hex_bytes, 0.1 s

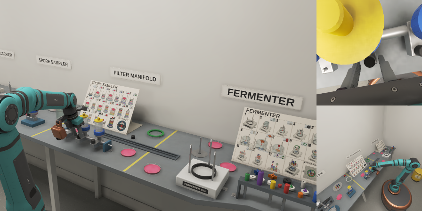R -433 672 1399, 13 97 22, 87 0 -50, 40. Base. Camera 745, 1 33 94, 100 -3 0

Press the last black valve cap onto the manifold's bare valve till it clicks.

8228217387FB7FD80EA3A800800800
